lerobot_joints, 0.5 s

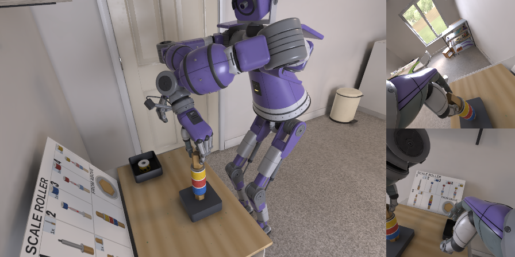R joints 110 25 -89 121 -142 80 -67, 483 72 236, 14 40 -91, 99 -11 11, 58, tips 15 10 124, 24 83 125, 6 83 125, -10 40 66. L joints -42 143 54 92 91 -102 152, 508 293 214, 1 0 -100, 26 -97 0, 14, tips 15 -26 124, 15 -68 125, 7 -43 74, -10 -40 66. Torso joints 447. Base. Camera 712 745 607, -35 -78 -51, -90 44 -7
{"right_j1.pos": 110.2, "right_j2.pos": 24.9, "right_j3.pos": -89.4, "right_j4.pos": 121.3, "right_j5.pos": -141.6, "right_j6.pos": 80.5, "right_j7.pos": -66.7, "right_grip.pos": 61, "right_thumb_x.pos": 15.0, "right_thumb_y.pos": 10.1, "right_thumb_z.pos": 124.0, "right_index_x.pos": 23.8, "right_index_y.pos": 83.0, "right_index_z.pos": 125.0, "right_middle_x.pos": 6.3, "right_middle_y.pos": 83.4, "right_middle_z.pos": 125.1, "right_ring_x.pos": -9.8, "right_ring_y.pos": 40.1, "right_ring_z.pos": 66.1, "left_j1.pos": -42.3, "left_j2.pos": 142.7, "left_j3.pos": 54.0, "left_j4.pos": 91.9, "left_j5.pos": 91.1, "left_j6.pos": -101.6, "left_j7.pos": 151.8, "left_grip.pos": 15, "left_thumb_x.pos": 15.3, "left_thumb_y.pos": -26.2, "left_thumb_z.pos": 124.1, "left_index_x.pos": 15.3, "left_index_y.pos": -68.0, "left_index_z.pos": 125.1, "left_middle_x.pos": 6.6, "left_middle_y.pos": -43.2, "left_middle_z.pos": 74.2, "left_ring_x.pos": -9.8, "left_ring_y.pos": -40.1, "left_ring_z.pos": 66.1, "t1.pos": 447.3, "forward.pos": 0.0, "left.pos": 0.0, "turn_left.pos": 0.0}

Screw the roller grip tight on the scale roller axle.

{"right_j1.pos": 110.1, "right_j2.pos": 24.9, "right_j3.pos": -89.4, "right_j4.pos": 121.3, "right_j5.pos": -141.6, "right_j6.pos": 80.4, "right_j7.pos": -66.7, "right_grip.pos": 61, "right_thumb_x.pos": 14.9, "right_thumb_y.pos": 9.3, "right_thumb_z.pos": 124.4, "right_index_x.pos": 23.7, "right_index_y.pos": 82.7, "right_index_z.pos": 125.0, "right_middle_x.pos": 6.3, "right_middle_y.pos": 84.4, "right_middle_z.pos": 125.1, "right_ring_x.pos": -9.8, "right_ring_y.pos": 40.2, "right_ring_z.pos": 65.6, "left_j1.pos": -42.9, "left_j2.pos": 143.5, "left_j3.pos": 54.1, "left_j4.pos": 89.9, "left_j5.pos": 92.9, "left_j6.pos": -102.6, "left_j7.pos": 153.4, "left_grip.pos": 0, "left_thumb_x.pos": 16.4, "left_thumb_y.pos": -43.0, "left_thumb_z.pos": 119.8, "left_index_x.pos": 17.5, "left_index_y.pos": -51.3, "left_index_z.pos": 120.7, "left_middle_x.pos": 6.7, "left_middle_y.pos": -43.3, "left_middle_z.pos": 69.6, "left_ring_x.pos": -9.8, "left_ring_y.pos": -40.2, "left_ring_z.pos": 61.4, "t1.pos": 447.4, "forward.pos": 0.1, "left.pos": 0.1, "turn_left.pos": 0.0}
